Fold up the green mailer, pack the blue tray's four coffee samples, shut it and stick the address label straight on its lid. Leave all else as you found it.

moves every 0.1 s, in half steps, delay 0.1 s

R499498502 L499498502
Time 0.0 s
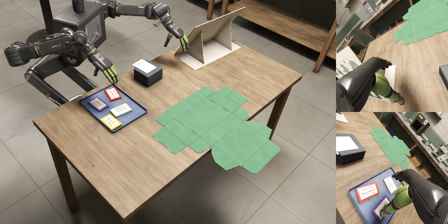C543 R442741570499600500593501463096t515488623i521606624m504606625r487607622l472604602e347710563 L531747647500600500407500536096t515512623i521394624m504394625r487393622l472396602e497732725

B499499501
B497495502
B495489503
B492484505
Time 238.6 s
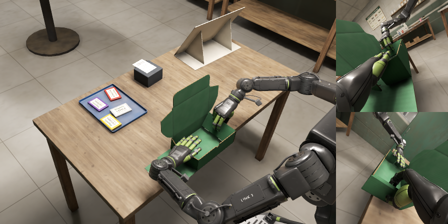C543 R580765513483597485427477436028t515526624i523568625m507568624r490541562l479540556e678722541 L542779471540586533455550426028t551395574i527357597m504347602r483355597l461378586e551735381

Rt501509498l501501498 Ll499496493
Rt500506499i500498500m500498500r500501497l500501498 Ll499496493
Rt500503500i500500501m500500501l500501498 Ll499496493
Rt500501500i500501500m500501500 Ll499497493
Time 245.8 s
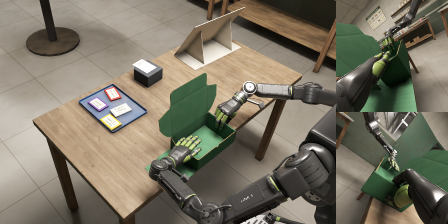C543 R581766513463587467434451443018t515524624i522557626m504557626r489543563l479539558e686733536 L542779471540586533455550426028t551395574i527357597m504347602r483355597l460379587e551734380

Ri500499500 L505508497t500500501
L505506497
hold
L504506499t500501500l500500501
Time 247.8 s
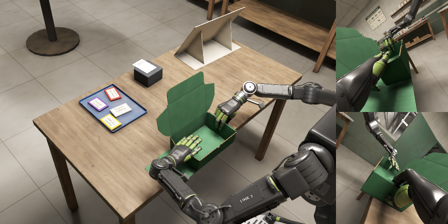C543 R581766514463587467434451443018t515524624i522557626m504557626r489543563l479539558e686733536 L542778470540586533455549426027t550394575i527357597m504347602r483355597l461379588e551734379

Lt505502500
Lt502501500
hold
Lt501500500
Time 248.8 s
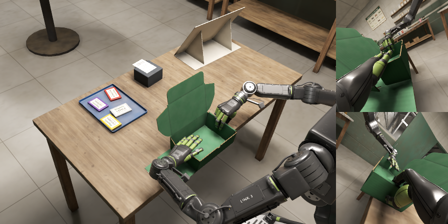C543 R581766514463587467434451443018t515524624i522557626m504557626r489543563l479539558e686733536 L542778470540586533455549426030t558397574i527357597m504347602r483355597l461379588e551734379

R502498501503500497500 Lt500501500
R502496501506500494500 L502500501t498499500
Re493484510
Lt500499500
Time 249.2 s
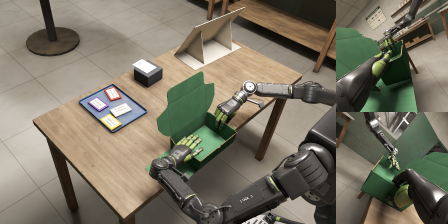C543 R581766514465589469433454442018t515524624i522557626m504557626r489543563l479539558e685732537 L542778471540586533455549426030t557397574i527357597m504347602r483355597l461379588e551734379

R502498501501500498500 Lt498499500
hold
Lt496499501
Ri500498500 Lt498500500
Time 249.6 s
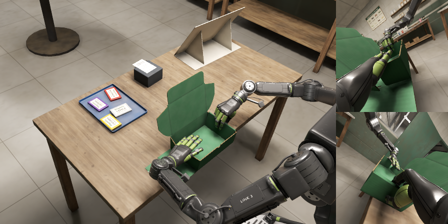C543 R581766514466589470433455441018t515524624i522557626m504557626r489543563l479539558e685730538 L542778470540586533455549426029t556396574i527357597m504347602r483355597l461379588e551734379

Lt499500500
Ri498495498m501487493 Lt502501500
Lt501501500
Rr500499501
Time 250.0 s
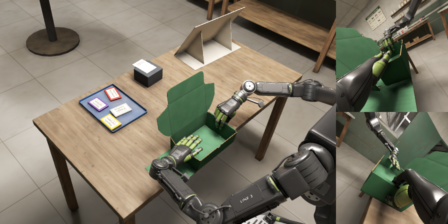C543 R581766514466589470433455441015t515523624i521553626m505553625r489543563l479539558e685730538 L542778471540586533455549426029t554396574i527357597m504347602r483355597l461379588e551734379

Rt500502500m500494496
Rt500503500 Lt502500500
Lt502500501
Rt501503499
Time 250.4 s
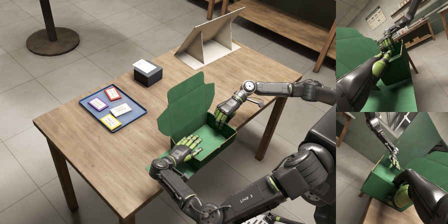C543 R581766514466589470433455441013t515523624i521551625m505550623r489542564l479539558e685730538 L542778470540586533455549426029t556396574i527357597m504347602r483355597l461379588e551734379

Lt500500501
Lt498499500
hold
Lt502501500
Lt501500500l499498497
Lt502501500
Lt500500501
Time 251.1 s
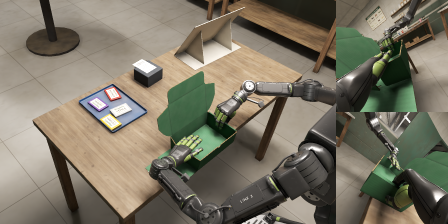C543 R581766514466589470433455441013t515524624i521552625m505550623r489542564l479539558e685730538 L542778470540586533455549426029t557396574i527357597m504347602r483355597l460379587e551734379

R504498499501500498500t500503501i503501501m501504502r501498503l500500502
R504498501504500495500t501517497i502496498m501497499r501498501l501500500
R506498502506500494500t503531490i499488494m500489494r500499498l501501498
R506498502506500494500t504538483i496482490m499481488
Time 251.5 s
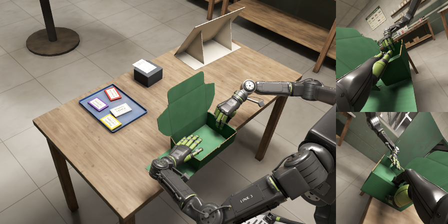C543 R581766514468591472432458440009t516527624i523551625m506552624r490541565l479539559e685730538 L542778471540586533455549426029t556397575i527357597m504347602r483355597l460379588e551734379

R504496501506500494500t504534485i496485492m498484489r500500497l501500497 Lt500500499
R504494501504500493500t504535485i496482492m498482489r500500497l500500498
R506494502504500493500i495483492l500500498
R505494504506500494500t504535484r500501497l500500498 Lt499500500
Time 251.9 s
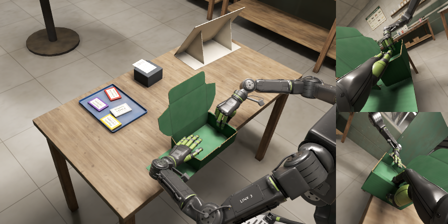C543 R582766514474593476430464438005t516530624i523549624m506550624r490541561l479540555e684727540 L542778471540586533455549426029t556396574i527357597m504347602r483355597l460379588e551734379

R503496503504500495500l500501498 Lt500500501
Lt498499500
Rr500501497l500501498 Lt499500500
R503498499500500500500 Lt500499500
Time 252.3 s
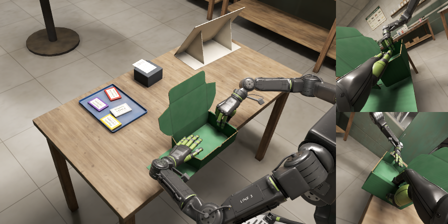C543 R583765515477595478429468438004t516530624i523549624m506550624r490542558l478541553e683725540 L542778470540586533455549426029t555396574i527357597m504347602r483355597l460379588e551734379

Lt499500500
Lt500500501
Lt500500501
Lt499500501
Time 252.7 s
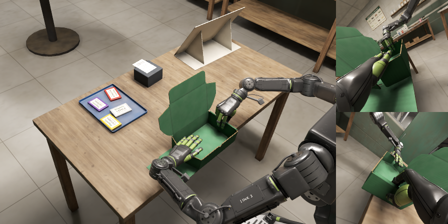C543 R583765515477595479429468437004t516530624i523549624m506550624r490543556l478541551e683725540 L542778471540586533455549426029t555396574i527357597m504347602r483355597l460379587e551734379

R502498501 Lt501500500
hold
R502500501
R503504499 Lt501500500
R503508499
R503510499t505536483m498482488l500501499 Lt501501500
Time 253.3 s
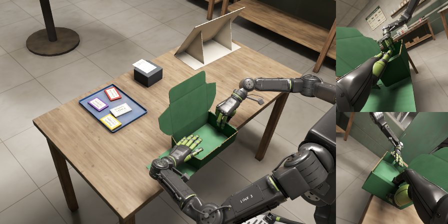C543 R583766515477595478429468438004t516530624i523549624m506549624r490543556l478541551e683725540 L542778471540586533455549426029t557396574i527357597m504347602r483355597l460379587e551734379

R503514499
R503518499 Lt498499500
R503522499
R503526499501500498500
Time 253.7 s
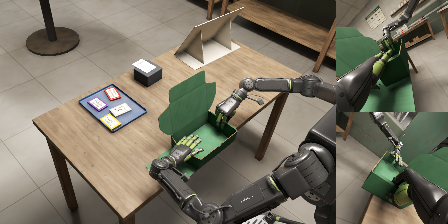C543 R583766515476595479429468437004t516530624i523549624m506549624r490543556l478542551e683726540 L543778470540586533455549426030t558397574i527357597m504347602r483355597l460379587e551734379

R503528499t504536483i496484492m499485491 Lt501500500
L500500500
Lt499500500
Lt497499500
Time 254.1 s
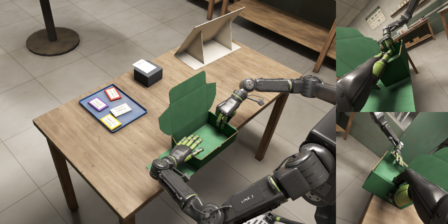C543 R583766515476595479429468437004t516531623i522550625m505550624r490543556l478542551e683726540 L543778470540586533455549426029t557396574i527357597m504347602r483355597l460378587e551734379

hold
Lt499500500
hold
hold
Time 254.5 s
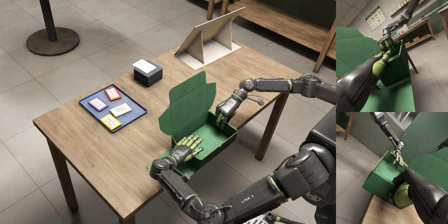C543 R583766515476595479429468437004t516531623i522550625m505550624r490543556l478542551e683726540 L543778470540586533455549426028t554395574i527357597m504347602r483355597l460378587e551734379

Lt500500501
hold
R503528499 Lt500500501
R503530499 L499502502t501500500
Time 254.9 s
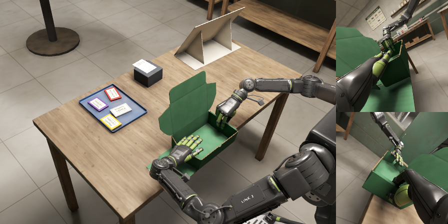C543 R583766515476595479429469437004t516531623i522550625m505550624r490543556l478542551e683726540 L543778470540586533455549426029t555396574i527357597m504347602r483355597l460378587e551734379

R501532498 L499504502t502501500
R501534498 L499506502t502501500
R503536499 Lt501500500
Lt500500501l500498497
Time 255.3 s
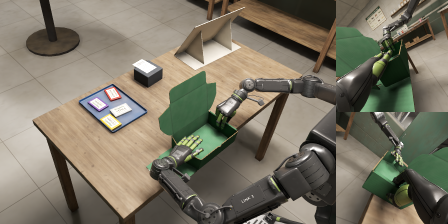C543 R583766515476595480429468437004t516531623i522550625m505550624r490543556l478542551e683726540 L543778470540586533455549426029t556396574i527357597m504347602r483355597l460378587e551734380

Lt499500500
hold
hold
hold
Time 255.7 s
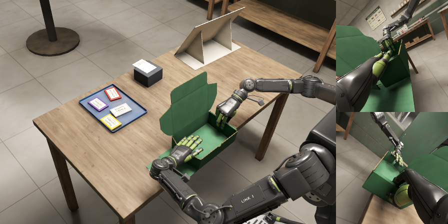C543 R583767515476595480429468437004t516531623i522550625m505550624r490543556l478542551e683726540 L543778470540586533455549426029t555396574i527357597m504347602r483355597l460378587e551734380

Lt500500501
Rt501519494i498491496m500492496 Lt502500500
Rt500499500i500499500m500499500
Rt500498500i500502500m500502500
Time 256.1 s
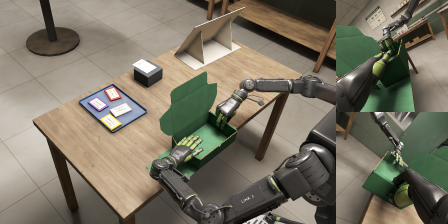C543 R583767515476595480429468437005t516531623i522550625m506551624r490543556l478542551e683726540 L543778470540586533455549426029t555396574i527357597m504347602r483355597l460378587e551734380

Rt500496500i500504500m500504500
Rt500492500i501518501m499515500r500498503l500499501
Rt499488500i501519501m500518501r500499505l500499503 Lt501501501
R506530500r500497510l501498506
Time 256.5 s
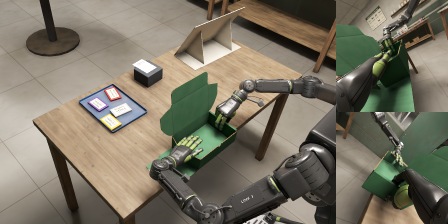C543 R582767515474595481430468437023t516523624i523561626m505560624r490543555l478542551e683726540 L543778470540586533455549426029t556396574i527357597m504347602r483355597l460378587e551734380

Rt499499501m501507501r500498509
Rt500505501r500499509l501499502
Rr500499509l500500502
Ri501501500r500499510
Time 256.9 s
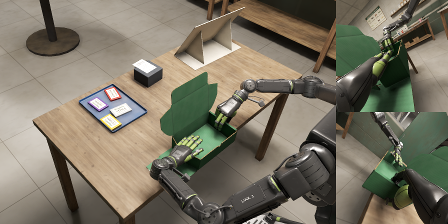C543 R583767515473594481429467437037t515519624i523571626m506571625r490541559l478540556e684727540 L543778470540586532455549426029t556396575i527357597m504347602r483355597l460378587e551734380

Rr500500510
R501528496r499500511l501500502
R499520496r499501512 Lt500501500
R497512495r499502512 Lt500500499
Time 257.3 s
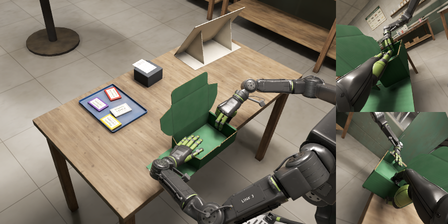C543 R583767516473594481429467438034t515522625i524571626m506571626r490538564l478540558e684726540 L543778470540586532455549426029t556396575i527357597m504347602r483355597l460378587e551734380

R498504493r500504511l500499501
R500500492r500504507
R499496491r500504505 Lt500500501
R498492493r500502504 Lt498500501
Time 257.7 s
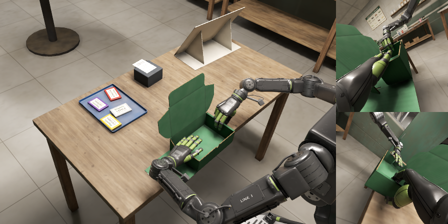C543 R582766515476595479429468438034t515522625i524571626m506571626r490541574l478539560e683726540 L542779471540586532455549426029t556396573i527357597m504347602r483355597l460378587e551734380

R498490493r500501502 Lt499500501
R499492496r500500499
Rr500499497 Lt499500501
R503498499r500499493 Lt500500501
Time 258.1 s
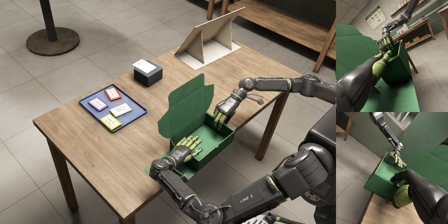C543 R582765514477595479429469437034t515522625i524571626m506571626r490543576l478539560e682725540 L542779470540586532455549426029t555396574i527357597m504347602r483355597l460378587e551734379

Rr500498494
hold
Rr500500498 Lt500501500
Rr500500498 Lt501500500
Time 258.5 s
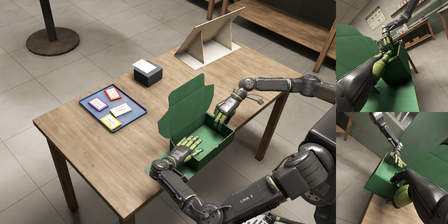C543 R582765514477595479429469437034t515522625i524571626m506571626r490541569l478539560e682725540 L543779470540586533455549426029t556396575i527357597m504347602r483355597l460378587e551734379

Rr500500498 Lt501500500
Lt499500500
R504498499r500499498 Lt499500500
Lt497499500
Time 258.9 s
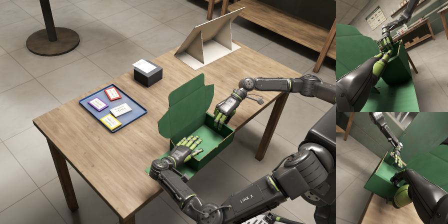C543 R582765514477595479429469437034t515522625i524571626m506571626r490541567l478539560e682725540 L543779470540586532455549426030t557397574i527357597m504347602r483355597l460378586e551734379

Lt498499500
Lt498499500
R503498499 Lt501500500
R503492499t500502500i500498500m500499500
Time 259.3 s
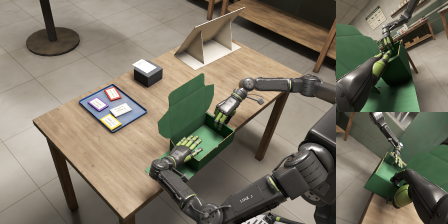C543 R582765514477595479429469437034t515522625i524571626m506571626r490540566l478539560e682725540 L542779471540586533455549426028t554396574i527357597m504347602r483355597l460378586e551734379

R499462497t500507499i499496499m500497499r500500499l501500499
R495432494500502500500t500502500i500498500m500499500r500501500l501500500e493462517 Lt502501500
R486430485504510493500r500500501e482450517
R478448476509520484500r500500501l500500501 L501496498t501501500l500499499
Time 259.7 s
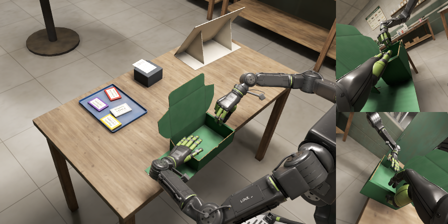C543 R581756514477595480427470438028t515526624i524569625m506569625r490540566l479539559e682721542 L542779471540586533455549426029t556396574i527357597m504347602r483355597l460378586e551734379

R467466465512532476500 L496480492
R460482460516542469500 L488460484l500499498
R460490460517544467500 L485450481t499500500l499498497
R461496463516544469500 L485448474501494503500t499499500l499499498
